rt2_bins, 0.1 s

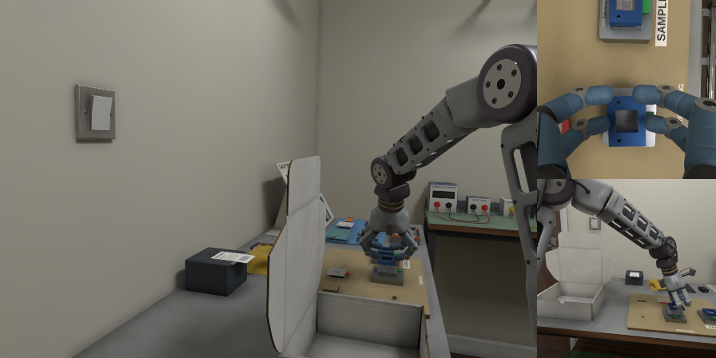R 580 -518 66, 3 -42 -91, -100 -5 0, 17, tips 18 -20 129, 18 13 128, -18 26 130, -18 -26 130. Camera 556 549 360, 31 -95 -10, -95 -31 2

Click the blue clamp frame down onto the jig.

0 128 129 127 128 128 128 221 128 128 128 128 128 128 128 128 128 128 128 128
